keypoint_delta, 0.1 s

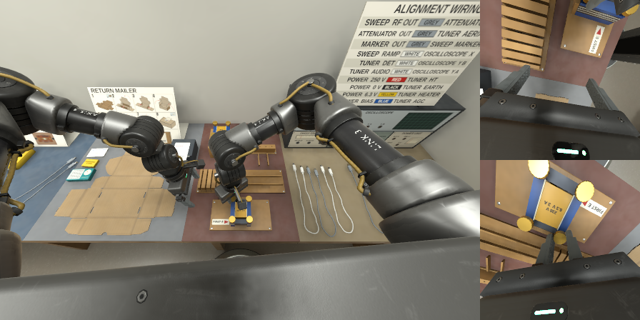R -29 600 249, 0 100 0, -79 0 -61, 24. L -178 565 268, 21 98 0, 0 0 -100, 110. Base. Head -4 54. Camera 689, 0 81 59, 100 0 0

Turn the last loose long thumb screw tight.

R500500500498500477502500523 L500501500 B500500500
